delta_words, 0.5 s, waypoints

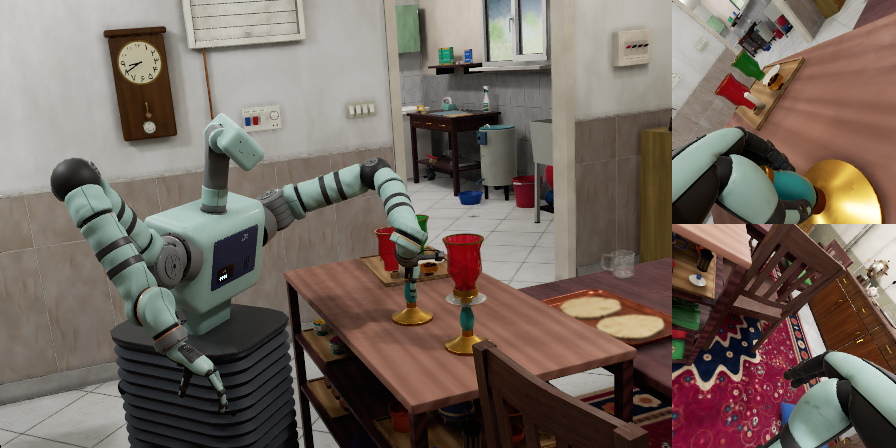R -308 600 1209, -8 100 6, 88 9 -46, 81, tips 13 -10 103, 18 89 104, 3 90 105. L 147 605 1744, -5 100 3, -4 3 -100, 26, tips 14 -19 104, 18 -57 105, 3 -59 105. Base. Camera 683, -2 23 97, 100 9 0

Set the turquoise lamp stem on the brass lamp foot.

R right 0 tipaway 0 L left 2 down 1 near 4 cw 58 close 15t499481495i499510497m501508497 B500500500
